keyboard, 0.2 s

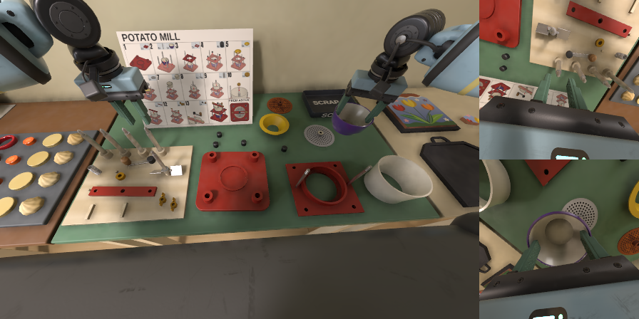R 354 337 390, 1 100 0, -94 1 35, 78. L -265 291 320, 1 100 -1, -100 1 -7, 32. Base. Head -4 56. Camera 455, 0 83 55, 100 0 0

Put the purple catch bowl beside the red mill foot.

R> a44 r3 s19 q3 z4
